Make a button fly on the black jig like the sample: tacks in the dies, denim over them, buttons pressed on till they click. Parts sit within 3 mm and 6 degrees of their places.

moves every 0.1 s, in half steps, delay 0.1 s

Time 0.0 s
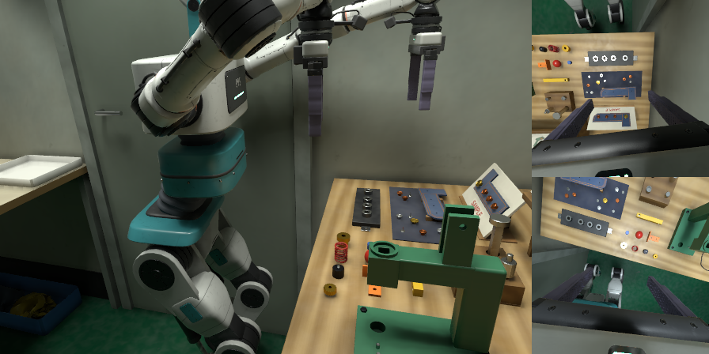C522 R524544438500600500483500401128e491490371 L598544484500600500517500599128e534498517

hold
B496500498
B486500492
B473500484
B461501476
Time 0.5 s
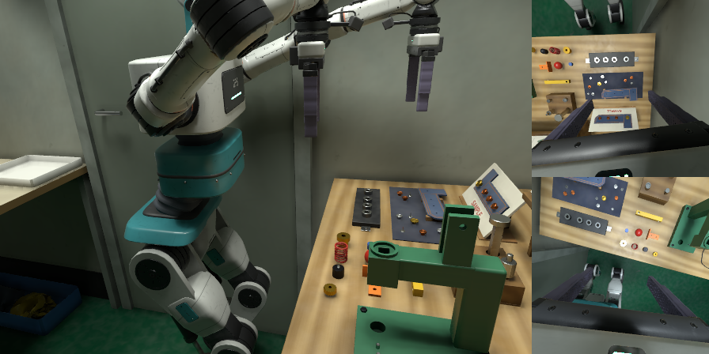C522 R520545437500600500482500402128e487490371 L595545482500600500518500598128e532498517

L496496499 B451502470
L498498498 B443502466
B439502464
B438502463
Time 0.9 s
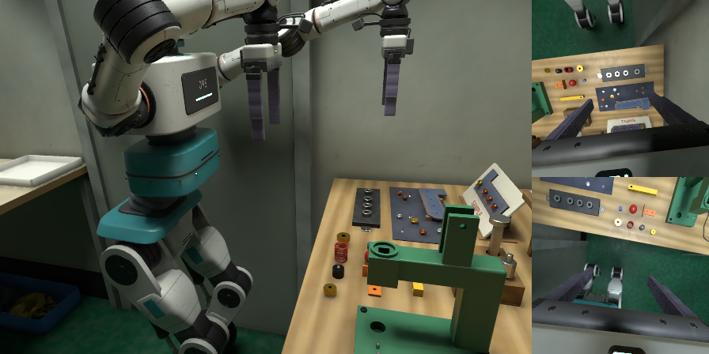C522 R493545435500600500473500404128e458491372 L571545473500600500527500596128e514498513

B440502464
R500500500 B446501467
B455501472
L504502499 B465501479
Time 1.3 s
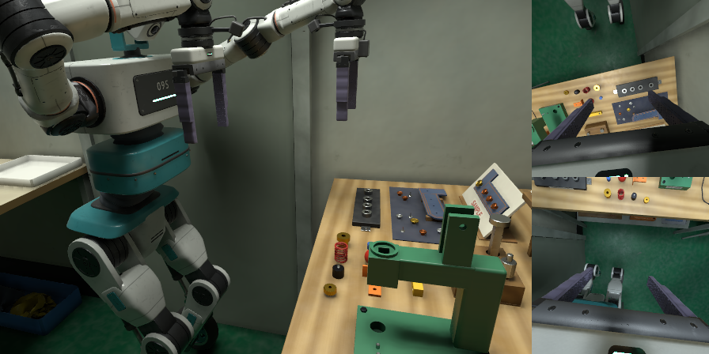C522 R462544435500600500463500407128e420491377 L544544465500600500537500593128e491498511

B477501487
R504502501 L503504503 B490500494
B500500494
L504502499 B503500488
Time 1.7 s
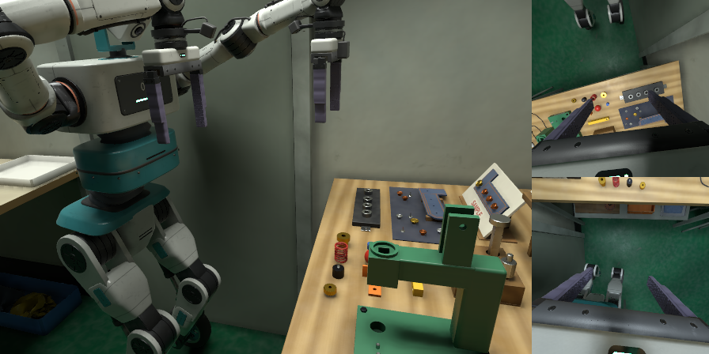C522 R452544437500600500459500409128e404491381 L535544463500600500541500591128e482498511

L501500497 B503500478
B503500467
R497498499 L497500497 B504500458
B505499450
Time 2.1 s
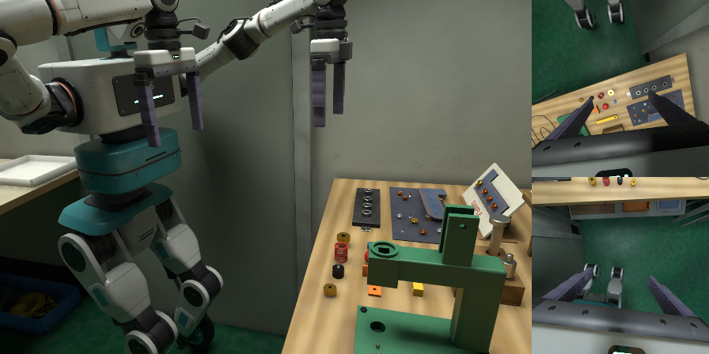C522 R449544431500600500452500412128e398491379 L534544451500600500548500588128e483498504

B506499443
L499498498 B506500436
B507500430
B508499426
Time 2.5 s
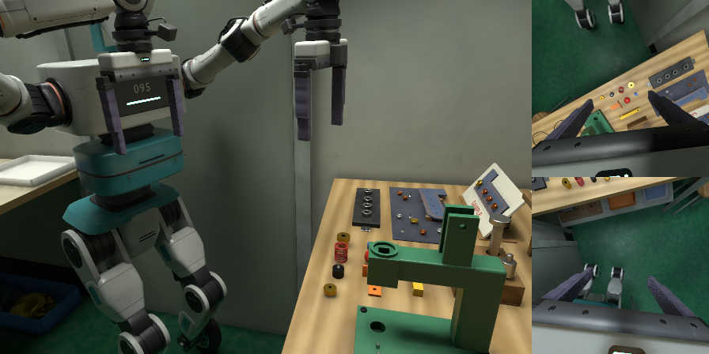C522 R437544419500600500437500422128e379491378 L524544424500600500563500578128e484499486

R499502498 B508499423
L500500497 B508499421
B508500420
B508500421
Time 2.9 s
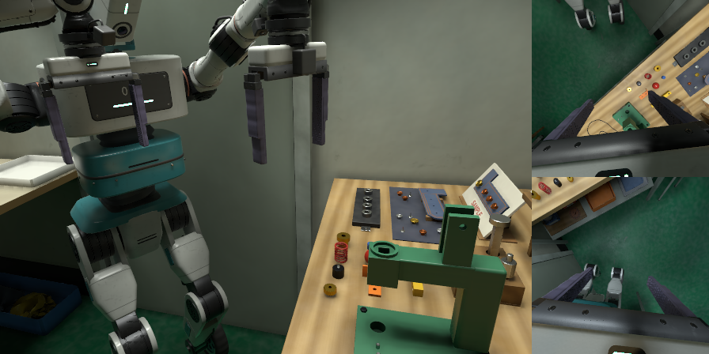C522 R419545408500600500421500439128e353491381 L505544391500600500579500561128e480499462

B508500422
B508499425
B508499429
B507499435
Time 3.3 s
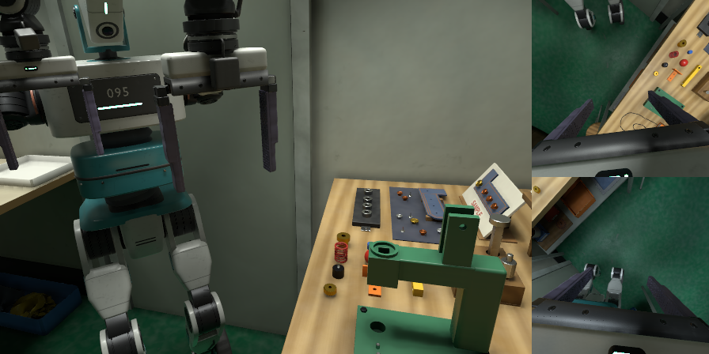C522 R399545401500600500409500459128e329491391 L479544365500600500591500541128e471499439

B506500441
L502500501 B505500448
B505500456
B504500465
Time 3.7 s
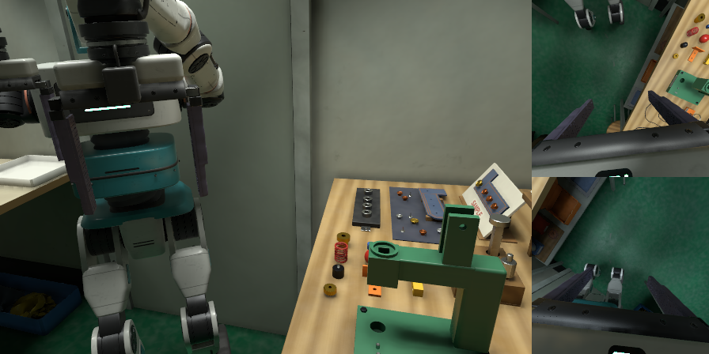C522 R384545399500600500403500476128e312491402 L456544350500600500597500524128e461499423

L502500499 B503500475
R502498501 B502500484
R504498501 L504498501
B506500504
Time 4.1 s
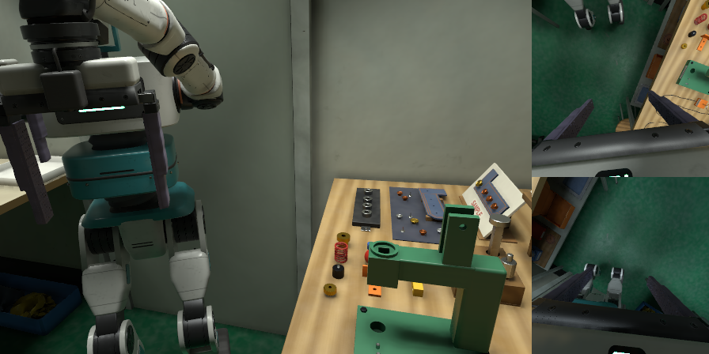C522 R378544399500600500402500482128e305491408 L447544345500600500598500518128e456499417

B516500515
R501502496 B529501525
B541501534
R503502497 L504504499 B550502542
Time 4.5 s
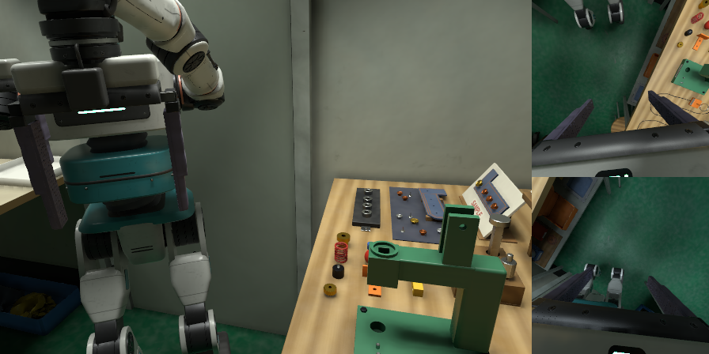C522 R385544390500600500403500477128e310490398 L456544340500600500597500523128e461498413

B557502548
B561503552
B564503554
B564503555
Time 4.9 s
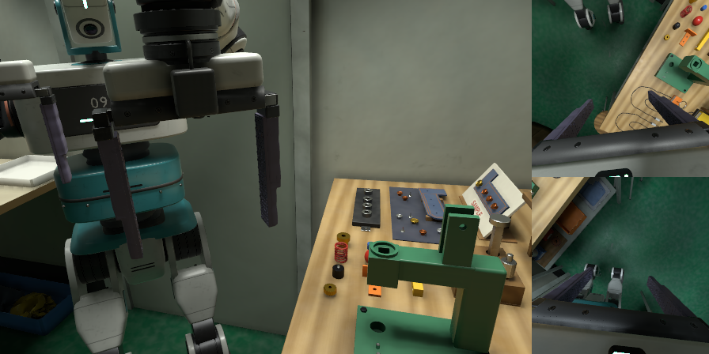C522 R407544365500600500407500463128e330490363 L485544326500600500593500537128e478497400

B563503554
B558503550
B551503544
L499498502 B543502536
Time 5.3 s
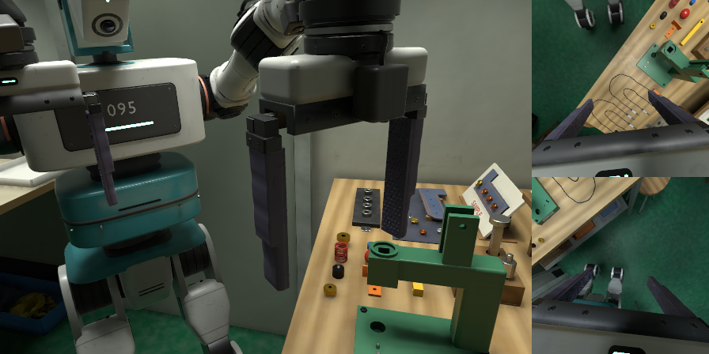C522 R433545342500600500414500449128e358490328 L517545316500600500586500552128e499497388

B533501528
B521500519
L496498502 B509500509
R496498502 L496496502
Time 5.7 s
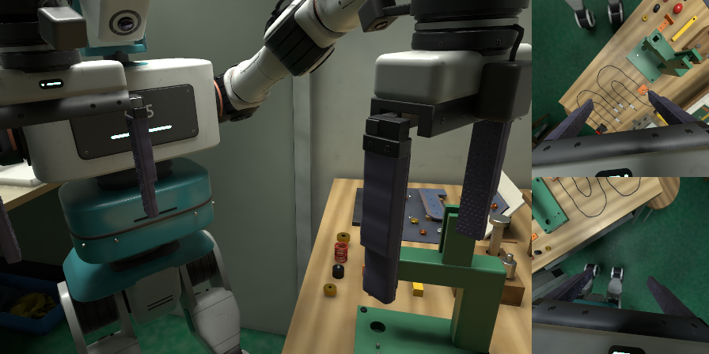C522 R448545333500600500418500442128e377491310 L533545313500600500581500558128e511498383

hold
hold
hold
hold
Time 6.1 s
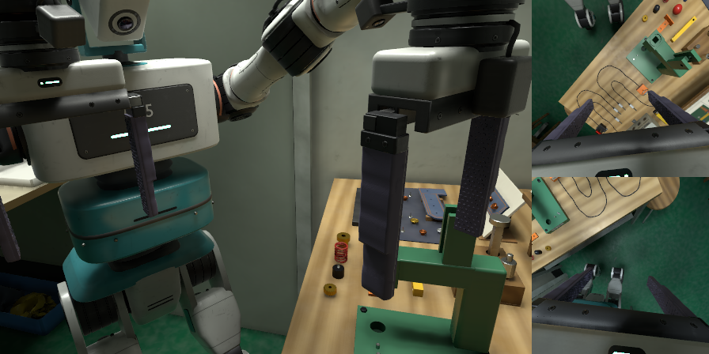C522 R447544333500600500418500442128e377491310 L532544314500600500582500558128e510498383

hold
L507498513500504500460
L517496529500506500460
L531490551500508500460
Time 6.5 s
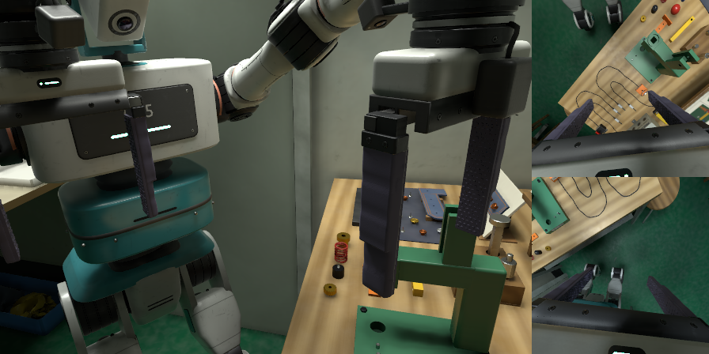C522 R447545333500600500418500442128e377491310 L533544316500600500583500556128e513496385

L538490564500508500500
L544492576499508502460e566458587
L544496585500508503460
L546498589502508501460
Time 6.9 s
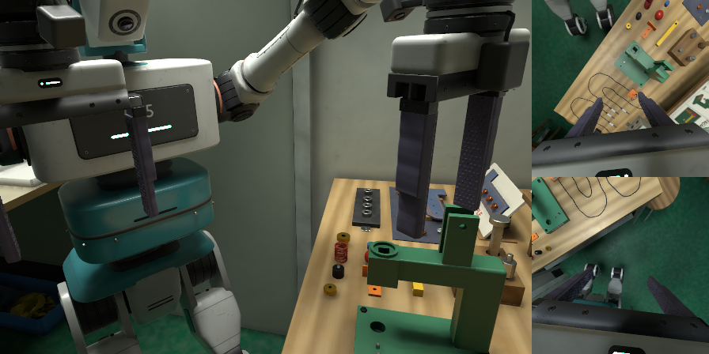C522 R447545333500600500418500442128e377491310 L542542330500600500586500552071e527486401

L549500586500508500460
L550504587500508500474e542492585
L550508587502508501500e534496582
L548512587503508500500e534508579
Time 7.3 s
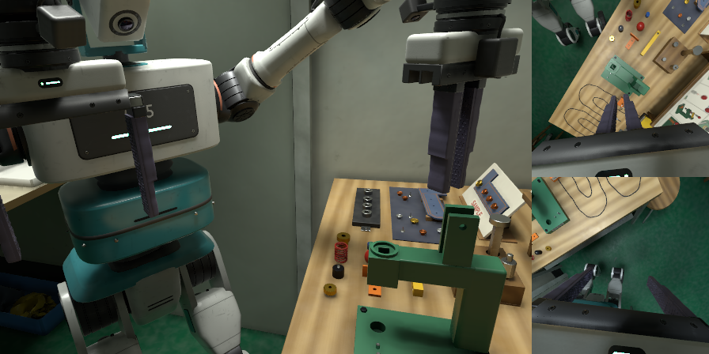C522 R447545333500600500418500442128e377491310 L553543349500600499589500546016e539483421

L549516586503508500500e540526578
L547520585503508500500
L549524583502506501500
L549528583500506500500
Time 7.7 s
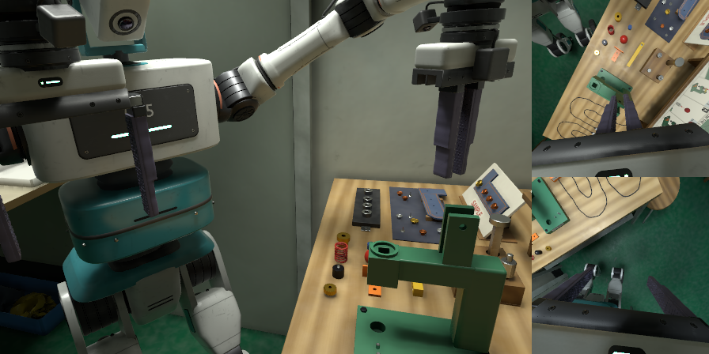C522 R447544333500600500418500442128e377491310 L563547368500600500591500541016e547487439

L547532582500508500500
L544538579503508500500
L544542576503508500500
L544546576500508500500
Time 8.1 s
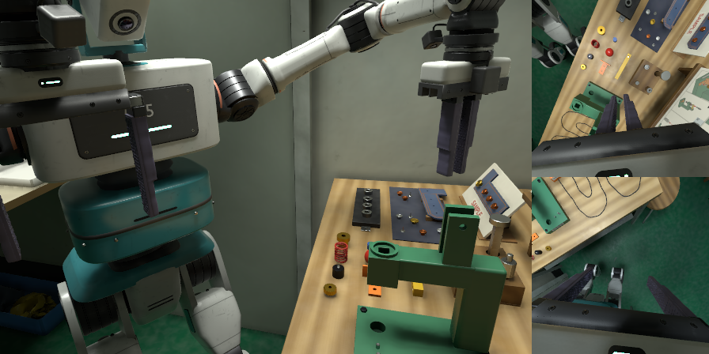C522 R447544333500600500418500442128e377491310 L573554386500600500593500536016e551495455

L544550576500508500500
L542556572501508498500
L538560567501508498500e501558550
L537564566502508501500e498558547
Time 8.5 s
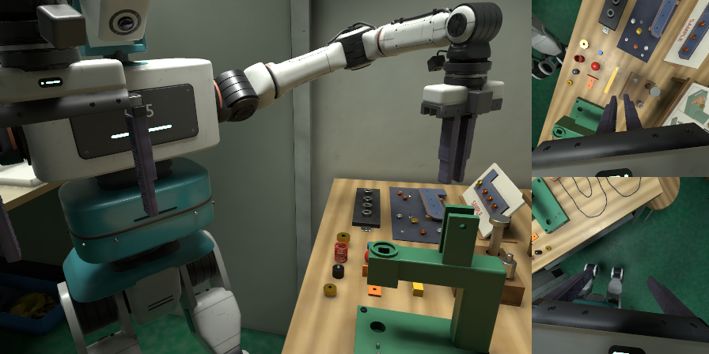C522 R447544333500600500418500442128e377491310 L582566402500600500596500530016e552506469

L537566566502506501500
L536570560501506498500
L534574556501508498500
L531576554500508500500
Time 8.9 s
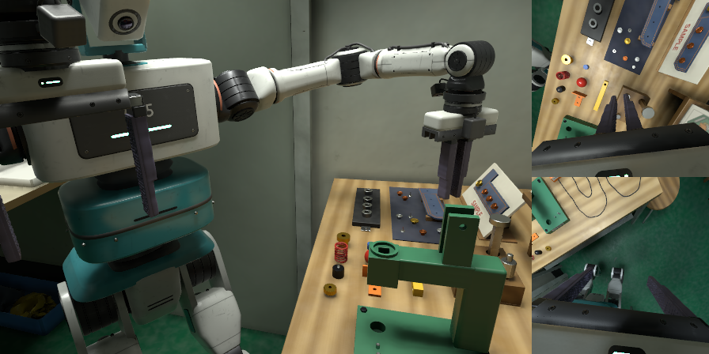C522 R447544333500600500418500442128e377491310 L590581416500600500597500524016e551517478

L530578552500508500500
L527582550501508498500
L525582546500508500500
L524572537498508499500
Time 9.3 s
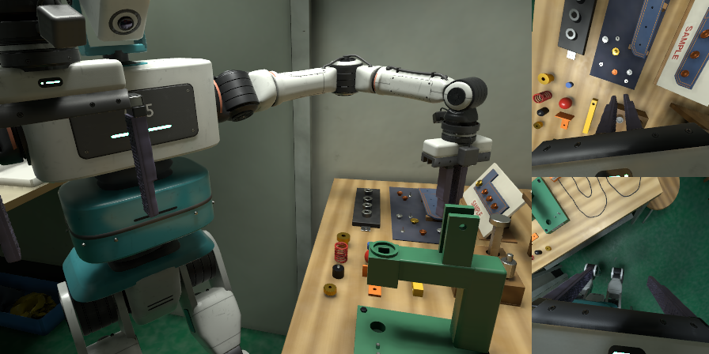C522 R447544333500600500418500442128e377491310 L596599427499600500598500518016e549524484

L517560529500506497500
L511542519
L507524511500502500500
L505510504
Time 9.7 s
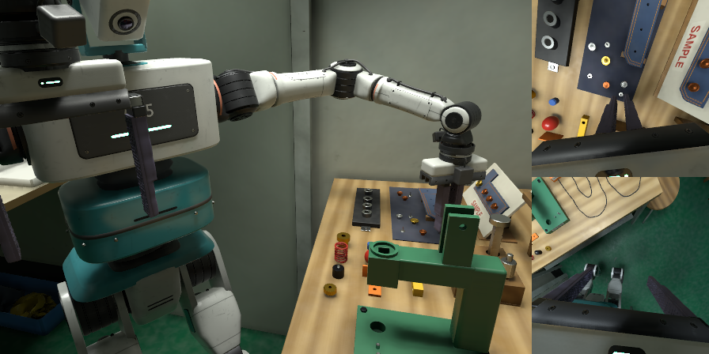C522 R447544333500600500418500442128e377491310 L600610433500600500599500514016e549526485

hold
hold
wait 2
L499514502
L499526502
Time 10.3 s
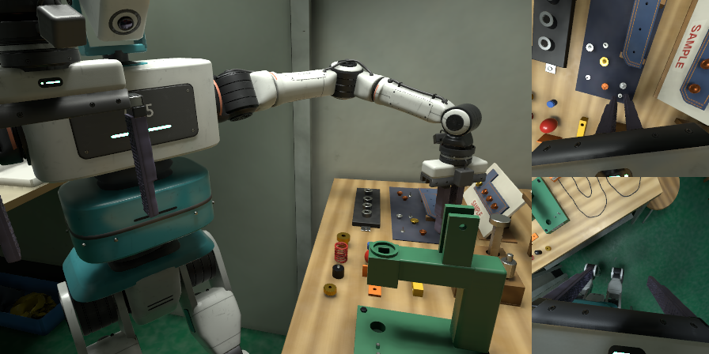C522 R447544333500600500418500442128e377491310 L600611433500600500599500514016e549526485

L499526502
L500518500
hold
hold
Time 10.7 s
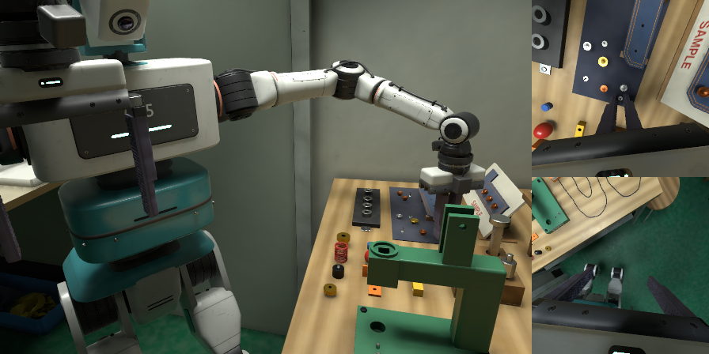C522 R447544333500600500418500442128e377491310 L600616433500600500599500514016e549526484

L500500500
L500500500500500500484
hold
hold
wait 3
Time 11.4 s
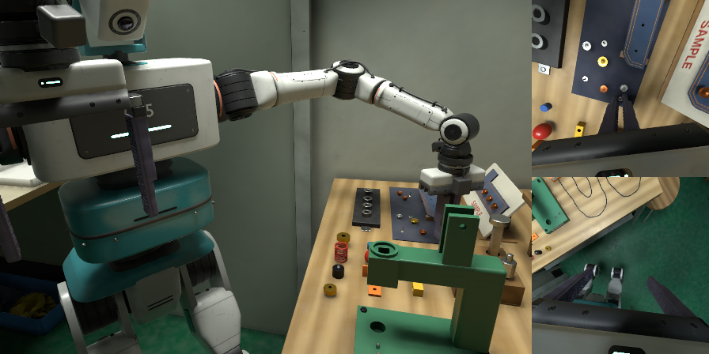C522 R447544333500600500418500442128e377491310 L600616433500600500599500514002e549526484

hold
hold
L500486500
L496470502
L476462517
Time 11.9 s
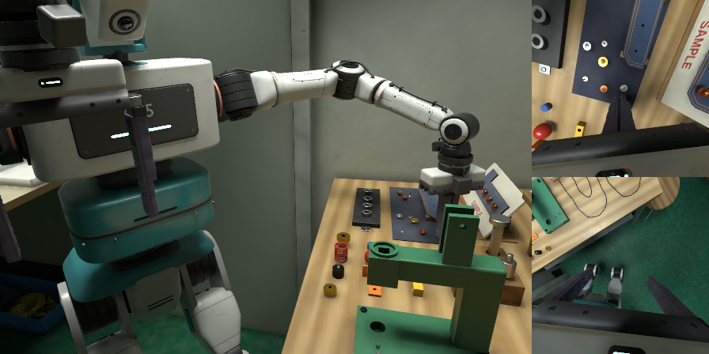C522 R447544333500600500418500442128e377491310 L600615433500600500599500514002e549526484

L456462532
L444470544
L435480548e446532567
L431488550e441530563
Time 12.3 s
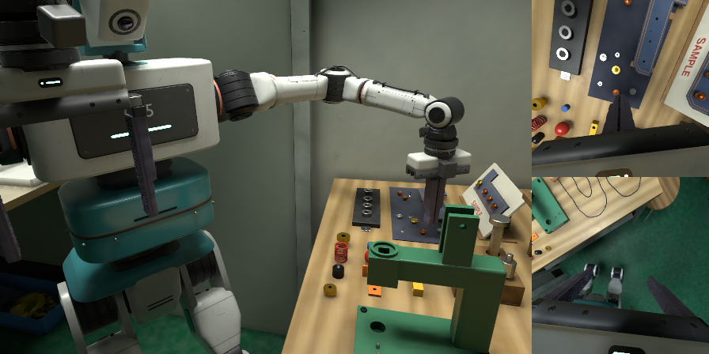C522 R447544333500600500418500442128e377491310 L592607439500600500599500514002e542531495

L430494551e442524556
L433498551e436528554
L434500550
L438502545
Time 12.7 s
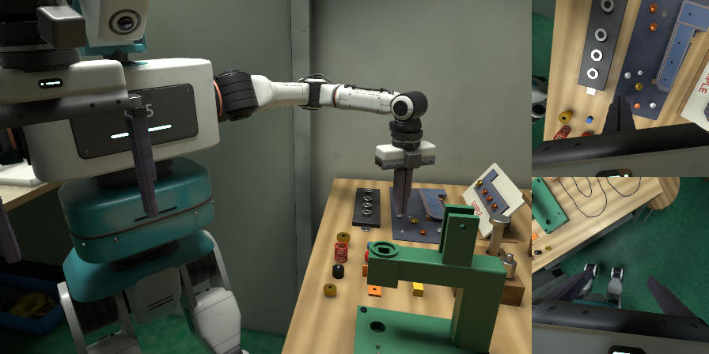C522 R447545333500600500418500442128e377491310 L577605450500600500599500514002e528538508

L444504540
L462502528
L478502518
L489502507e488508506
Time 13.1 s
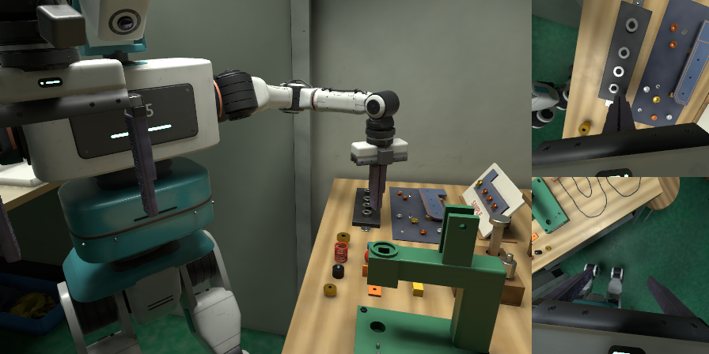C522 R447544333500600500418500442128e377490310 L565606459500600500599500514002e516541515

hold
L500500500
hold
hold
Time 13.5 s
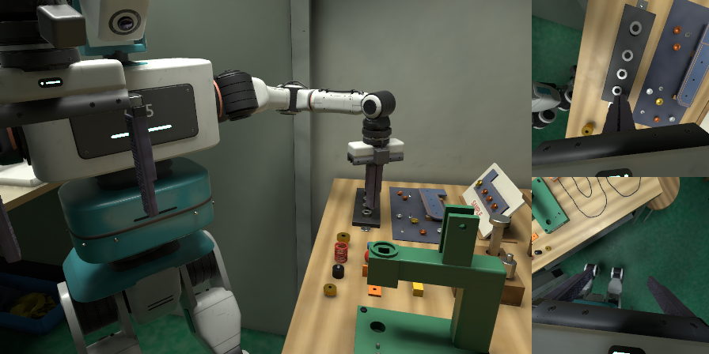C522 R447544333500600500418500442128e377491310 L564606460500600500599500514002e515542516

hold
L494504511
L489510520
L491512518498498499500
L494514511
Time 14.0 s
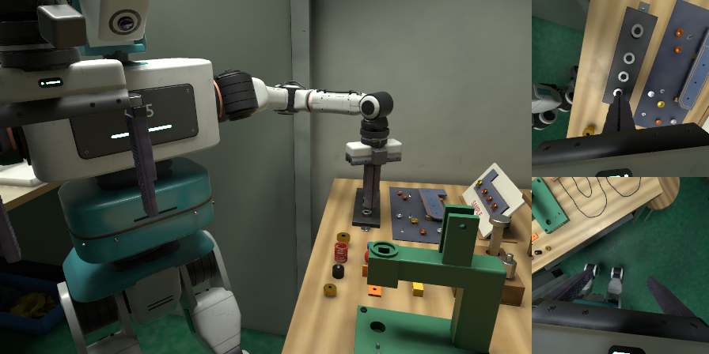C522 R447544333500600500418500442128e377491310 L563607462500600500599500514002e512542517

L498516506
L499514502
L500510500
L500508500500500500514
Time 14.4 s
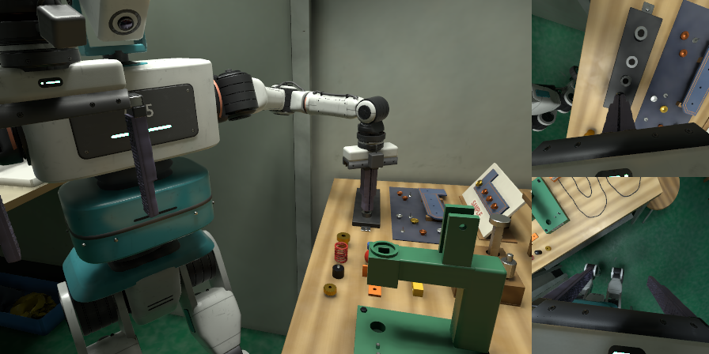C522 R447544333500600500418500442128e377491310 L562610463500600500599500515002e510542518

hold
hold
hold
hold
